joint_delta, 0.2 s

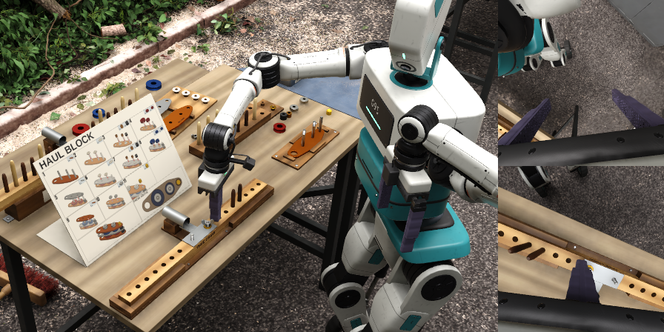R joints 83 13 -93 72 -95 84 -88, 526 -48 72, 0 0 -100, 55 84 0, 0. L joints 30 110 13 140 -44 102 -129, 204 312 322, 0 0 -100, 0 100 0, 128. Torso joints 375. Base. Camera 782 1318 1319, -19 -77 -61, -98 21 5

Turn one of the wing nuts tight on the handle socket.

R499460502456504502495500 L501498498500499501500500 B500500500
